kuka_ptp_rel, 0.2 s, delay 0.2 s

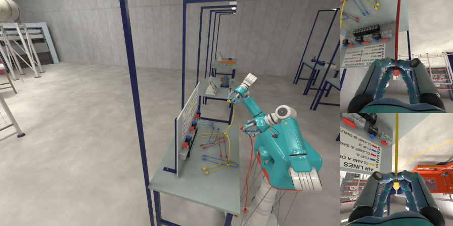R joints 122 70 -47 97 109 -99 -5, 374 -187 684, 61 33 -72, 11 87 49, 13, tips 0 -9 121, 9 0 121, 0 17 123, -17 0 123. L joints 121 71 -47 97 109 -100 -6, 376 196 681, 60 -32 -73, -12 87 -48, 12, tips 0 9 121, 10 0 122, 0 -17 123, -17 0 123. Torso joints 481. Base. Camera 719 1002 1230, 9 -87 -48, -100 -9 -2

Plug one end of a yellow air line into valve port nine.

R: PTP_REL {A1 -0.03, A2 -0.09, A3 -0.06, A4 -0.09, A5 -0.07, A6 0.03, A7 -0.06}
R: GRIP(0.0)
L: PTP_REL {A1 -0.09, A2 0.00, A3 -0.03, A4 -0.07, A5 -0.04, A6 0.04, A7 -0.11}
L: GRIP(0.0)
SET_base({forward -1.2, left 0.0, turn_left 0.00})
